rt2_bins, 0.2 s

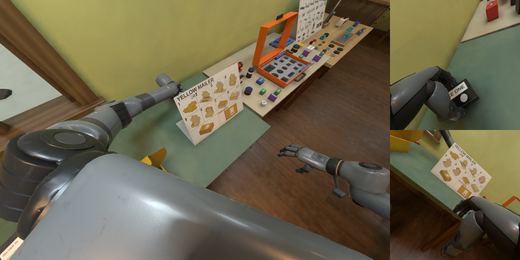R 429 -323 103, 9 12 -99, 50 85 15, 82, tips 17 -2 124, 28 96 124, 6 96 124, -17 96 121. L 699 379 25, 1 -7 -100, -97 -23 0, 52, tips 16 -12 123, 27 -81 124, 6 -81 125, -16 -81 121. Base. Head 21 60. Camera 113 24 695, 46 18 -87, 36 -93 0

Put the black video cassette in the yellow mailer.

0 128 128 128 128 128 128 36 128 128 128 128 128 128 128 128 128 128 128 128 127 128 148 128 128 128 156 128 128 128 128 128 128 128 128 128 128 128 128 128 128 128 128 128
